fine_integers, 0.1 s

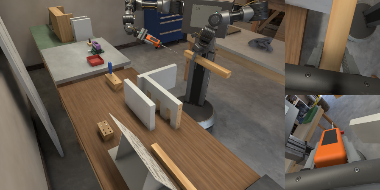R 387 -324 344, -14 93 -35, 89 -3 -44, 42. L 492 39 319, -18 -28 -94, -83 55 0, 38. Base. Camera 1802 257 937, -73 -35 -59, -43 90 -1
38716,-32364,34379,-16206,-11395,-6115,4180,49245,3898,31872,13414,-24919,2348,3781,0,0,0

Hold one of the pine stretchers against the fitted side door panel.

36395,-33006,31832,-16230,-10927,-6177,3185,48969,3797,28959,13443,-24976,2302,2798,4,0,-4
